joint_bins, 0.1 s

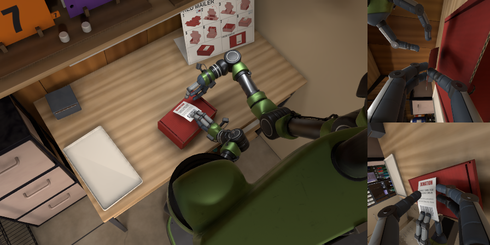R joints -1 24 63 77 -97 85, 581 -25 971, -9 61 -79, 12 -78 -62, 29, tips 0 -24 146, 12 23 147, -12 23 147. L joints -57 1 83 -45 -80 88, 488 -9 950, 90 41 -10, -9 -4 -100, 0, tips 0 5 145, 12 -8 146, -12 -8 146. Torso joints 745. Base. Camera 20 336 2094, 36 -23 -90, -38 -92 8

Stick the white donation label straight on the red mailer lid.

127 127 128 128 129 127 60 128 128 128 128 128 128 128 128 128 132 129 133 141 124 120 0 128 128 128 128 128 128 128 128 128 128 128 128 128
